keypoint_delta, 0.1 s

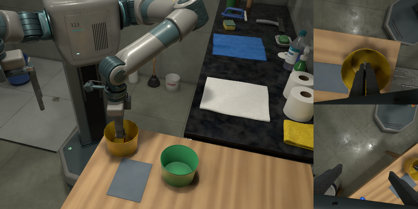R -378 482 553, 0 100 0, 90 0 43, 128. L -116 676 666, 0 100 0, -3 0 100, 4. Camera 742, 1 63 78, 100 -2 0

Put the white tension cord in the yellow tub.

R500500500500500500501500500 L500500500500500495500500504
